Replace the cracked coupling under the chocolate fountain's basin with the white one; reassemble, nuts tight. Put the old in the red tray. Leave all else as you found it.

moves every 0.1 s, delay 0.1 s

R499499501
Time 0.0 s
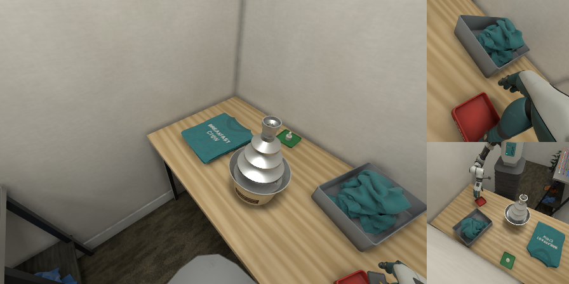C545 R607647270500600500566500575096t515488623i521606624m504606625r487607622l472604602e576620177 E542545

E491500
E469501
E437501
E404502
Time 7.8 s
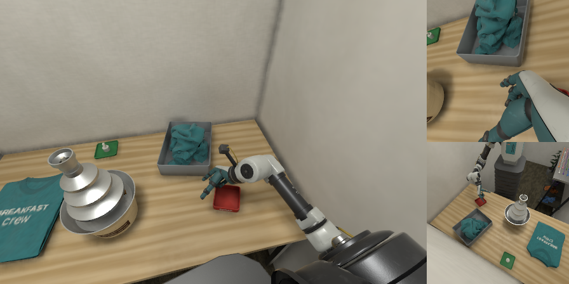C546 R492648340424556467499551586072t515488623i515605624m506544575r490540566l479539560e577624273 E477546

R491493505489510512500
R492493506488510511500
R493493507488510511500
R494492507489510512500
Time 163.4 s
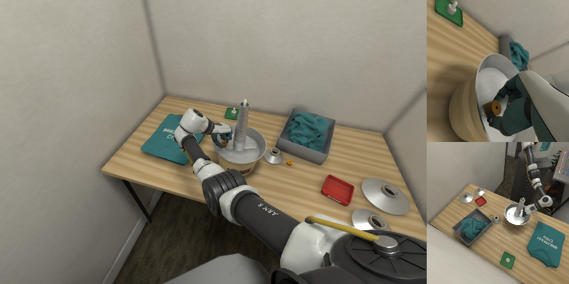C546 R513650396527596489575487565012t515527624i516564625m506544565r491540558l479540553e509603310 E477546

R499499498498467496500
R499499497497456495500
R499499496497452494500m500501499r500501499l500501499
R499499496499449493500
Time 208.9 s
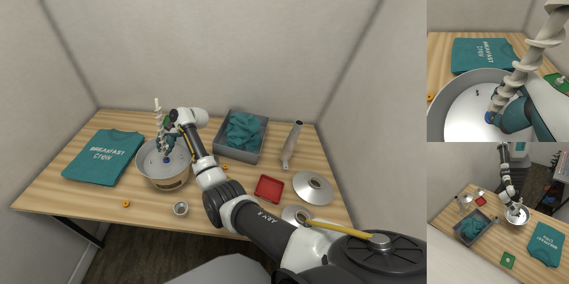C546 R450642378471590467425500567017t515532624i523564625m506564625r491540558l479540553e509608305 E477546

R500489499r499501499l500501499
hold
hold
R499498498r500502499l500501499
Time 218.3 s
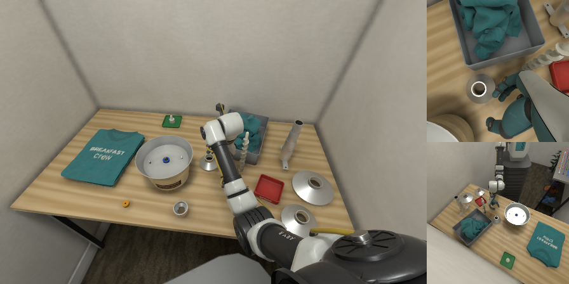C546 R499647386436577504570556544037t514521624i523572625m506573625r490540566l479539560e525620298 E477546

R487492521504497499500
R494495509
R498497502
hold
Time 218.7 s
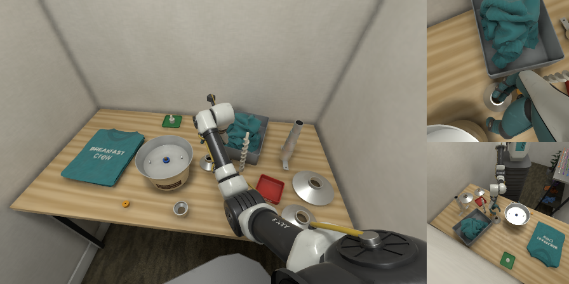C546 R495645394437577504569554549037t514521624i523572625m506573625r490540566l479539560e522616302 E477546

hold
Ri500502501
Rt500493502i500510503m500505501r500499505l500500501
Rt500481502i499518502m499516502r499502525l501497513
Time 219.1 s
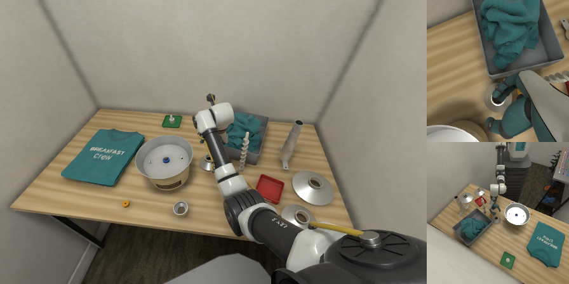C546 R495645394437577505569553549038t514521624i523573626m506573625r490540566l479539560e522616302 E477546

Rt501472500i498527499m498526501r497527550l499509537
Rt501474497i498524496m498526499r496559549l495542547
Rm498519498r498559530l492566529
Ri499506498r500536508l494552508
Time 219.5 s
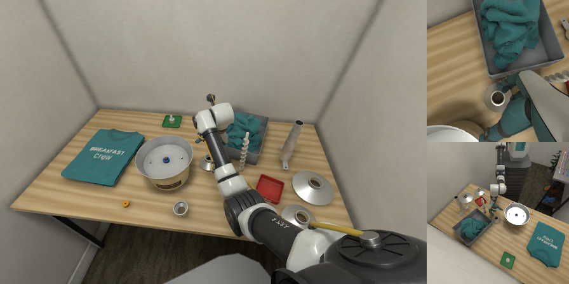C546 R495645394437577505569553549096t515490624i522604624m504603626r487588624l474574610e522616302 E477546

Rm500504499r501516498l499524495
Rr500509498l500509496
Rr500507498l500506497
Rt500506501i500495501m500496500r500498499l500497502
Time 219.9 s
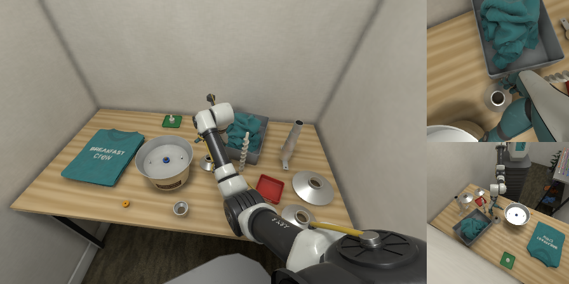C546 R495645394437577505569553549096t515488623i521606624m504607625r487606622l472603603e522616302 E477546

R495496501499499502500t500517501i500483501m500488500r500488500l500492504
R488493504498498505500t500516501i500484501m500488500r500488500l500491504
R476489509497497509500t500513500i500487500m500488500r500488500l500491503
R466487513495496512500t500513500i500487500m500488500r500488500l500491502
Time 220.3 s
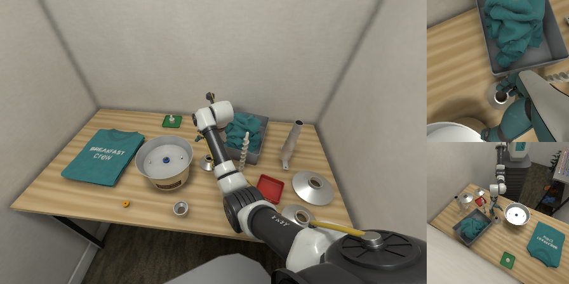C546 R490643396432573501564559549072t515504624i521589625m504594625r487593622l472592608e521613305 E477546

R462489512495496513500t500514500i500487500m500488500r500488500l500484501
R465495509495496511500t500514500i500488500m500488500r500488500l500486501
R474502503497497508500t500511500i500488500m500488500r500488500l500488500
R485504498t500509500i500489500m500488500r500488500l500489500
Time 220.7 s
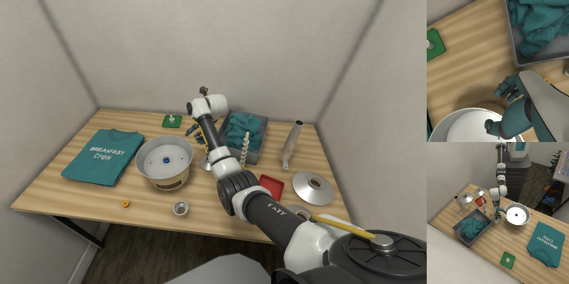C546 R477640400422563493552571548045t515518624i521575625m504581625r487580622l472577609e518607311 E477546

R493504496500500501500t500508500i500495500m500488500r500488500l500495500
Rt500502500i500496500m500495500r500495500l500495500
Rt500503500m500495500r500496500
Rm500499500
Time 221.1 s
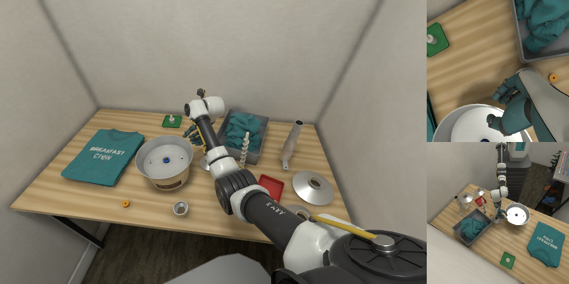C546 R474642399421561492551572548027t515526624i521567625m504569625r487568622l472569609e516606311 E477546

Rm500498500
R498503497t500506498i500496499m500498499
R494513493t500503500i500498500m500499500
R490521490t501513496i500493498m500497499r500495500l501495500
R490522490t500502501i500497501m500496501
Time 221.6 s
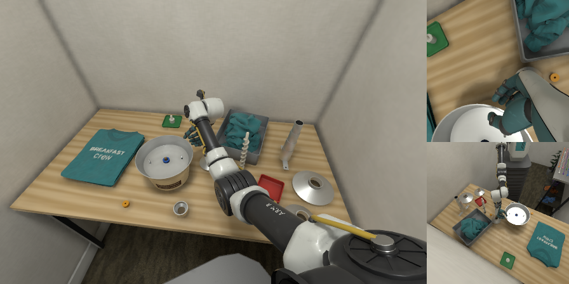C546 R473645399421561492551572548019t515530624i521563625m504566625r487566622l472568609e516606310 E477546

R492516492t500501501
R496508495t499497502i500500501m500496500l500499500
Rt501512496i500492497m500496498
Rt499500500i500500499m500498500
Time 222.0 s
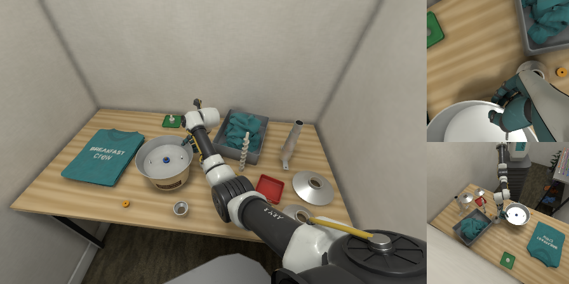C546 R470652396421561492551572548013t515533624i521560626m504561625r487561622l473563609e514608308 E477546

Rt500502500i500496500m500496500r500495500l500495500
Rt499493502i500503501
R499498498t500497501m499500500r500494500l500495500
Rt501513496i500495498m500497498r500497499
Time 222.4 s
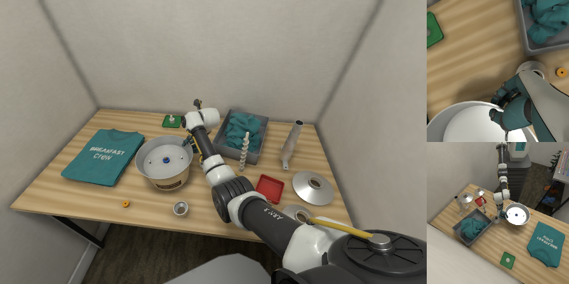C546 R470652396421561492551572548008t515535624i521558625m504559625r487559622l472559609e514609307 E477546

Rt504532485i499484493m500492496r501494498
Rt507544472i499475488m501487494r501491496l500499500
Rt507539474i499479490m501487494l500499500
Rm501486493
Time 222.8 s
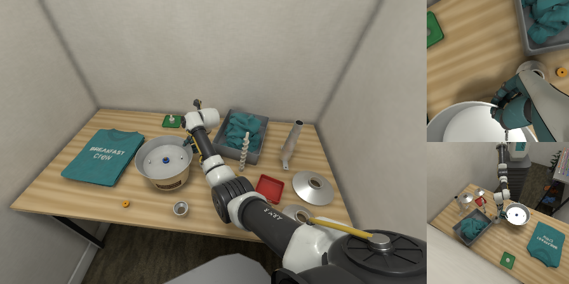C546 R470652396421561492551572548000t515541622i520554623m504558624r487558622l472557609e514609307 E477546

Ri500480490l500499500
hold
R500497499
R499495499
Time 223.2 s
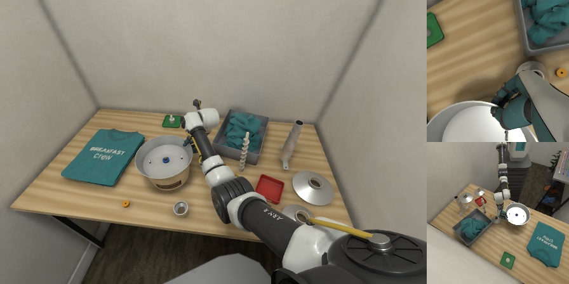C546 R470652396422562493551571548000t515542622i520554624m505558624r487557622l472556609e514609307 E477546

R499491499
R499485499
R500480498
R500477498499500502500
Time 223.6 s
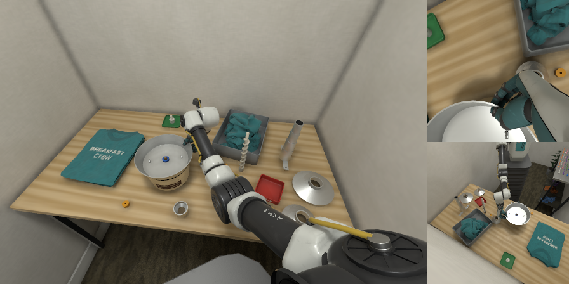C546 R470649396422562493552571548000t515542622i520554624m505558624r487558622l472556609e514608307 E477546

R500476498
R500476499
R500480499
R499485499
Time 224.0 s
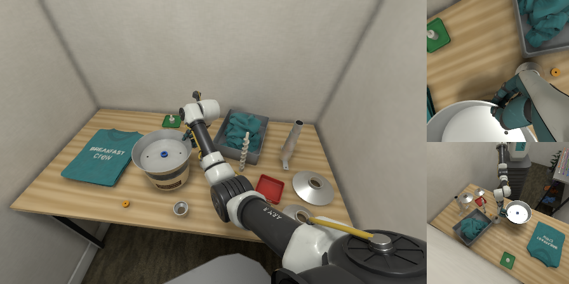C546 R470642396421561493551571548000t515542622i520554624m505558624r487557622l472556609e514608308 E477546

R499489499
hold
R500496498
R500497498498500502500
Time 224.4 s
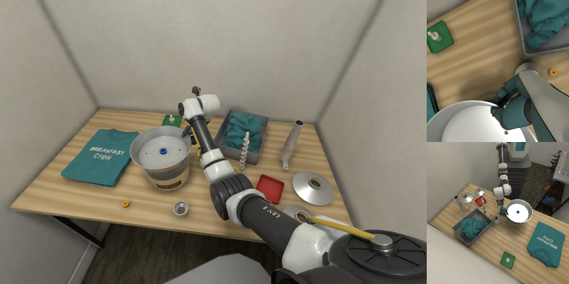C546 R470638396421561493551571548000t515542622i520554624m505558624r487557622l472556609e513607308 E477546

hold
hold
R505497495499502501500
R511496491499504501500
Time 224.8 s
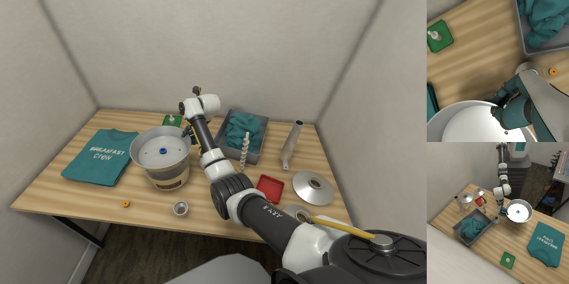C546 R470638395421561492551572547000t515542622i520554624m505558624r487557622l472556609e514607308 E477546

R521494484499507501500
R529492479500509501500
R534492475499511500500
R535491474499511500500
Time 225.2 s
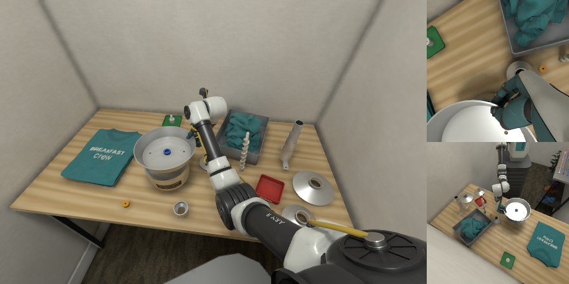C546 R480636390421561501556572542000t515542622i520554624m505558624r487557622l472556609e520616301 E477546

R536491474499511501500
R536493473499511501500
R535497472499511501500t506537476m500486493r502491496
R532501471499509501500
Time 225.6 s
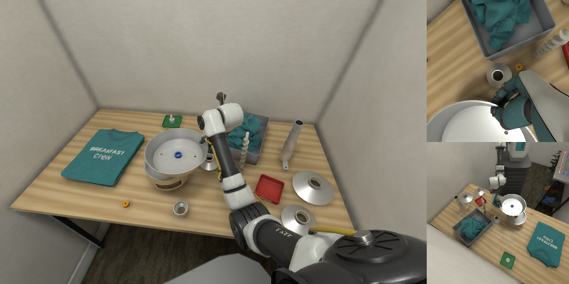C546 R495634380423562514562571532000t515542622i520554624m505558624r487557622l472556609e530624292 E477546

R531506470499508501500
R530509470500508501500
R530511469500507501500
R530511469499507501500
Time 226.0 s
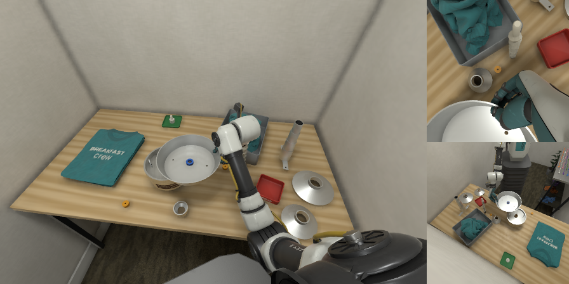C546 R506637371425562522566571525000t515542622i520554624m504558624r488557622l472556609e539629284 E477546

R529511469499507501500
R529511470499507501500
R528513471500507501500
R526516472500508501500
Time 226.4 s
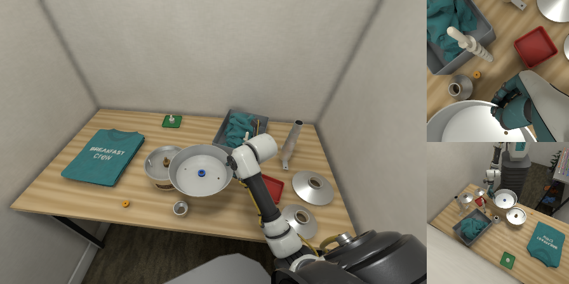C546 R518642359428562530568571518000t515542622i520554624m504558624r488557622l472556609e555632271 E477546

R523522476500510501500
R519528481500512501500t507537476r500493497
R515534485500513501500
R513537486500514501500
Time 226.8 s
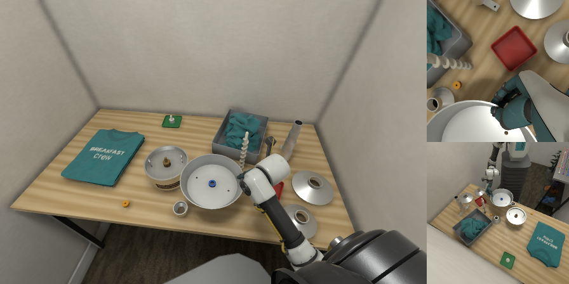C546 R529653349434562541571570508000t515542622i520554624m504557624r487557622l472556609e568630253 E477546

R512537488500514501500
R512533489500513501500
R509525491500510501500
R506517493500507501500
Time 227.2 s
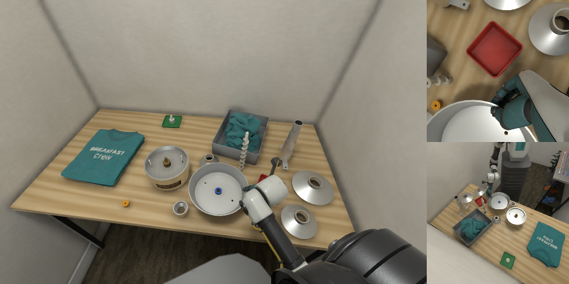C546 R535668345442563553571570495000t515542622i520555624m504557624r487557622l472556609e565630243 E477546

R502507497
hold
R499498500
hold
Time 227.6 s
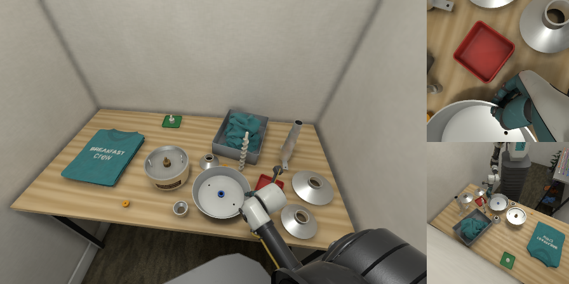C546 R537672344445563555571570492000t515542622i520554624m504557624r487557622l472556609e565630242 E477546

hold
hold
hold
R498497501
hold
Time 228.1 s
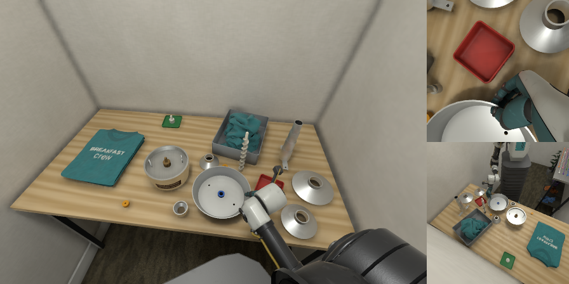C546 R537672344445563555571570492000t515542622i520554624m504557624r487557622l472556609e565630242 E477546

hold
hold
R499508498502501501500
R499517497m501485492
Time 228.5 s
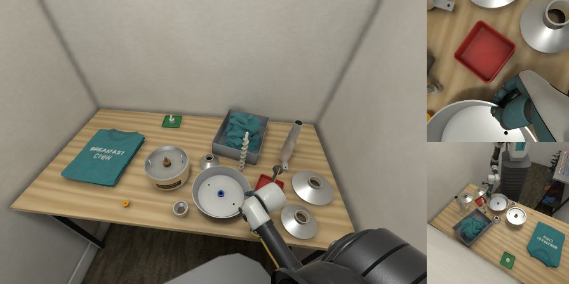C546 R537672344445563555571570492000t515542622i520554624m504557624r487557622l472556609e564631242 E477546

R499519497501500500500
R498513500500500499500t505529484i500484492m501489494r501495498
R498506500t501511496i500494498m500496498r500498499
Rt500499500i499501500m499501500r500501500l500501500
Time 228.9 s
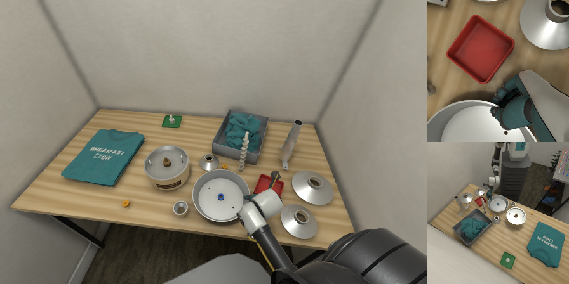C546 R536679344446563556573568492000t516542622i524554624m505557624r487557621l472556609e561631241 E477546

Rt500498500i497503500m499503500r500503500l500503500
Ri499502500r500502500
Ri499501500
Rm500499500
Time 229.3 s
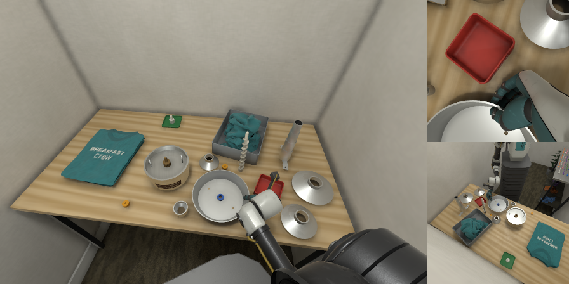C546 R536679344446563556572569492004t515539623i522557624m504559624r487558621l472558609e561631240 E477546

hold
Rr500502500
Rt500500499
hold
Rr499503501
R500498500t500493501i500505501m500504501r499509501l500508500
R502494500t499491502i500507501m500505501r500510501
R505489499t500492502i500505501r500510501
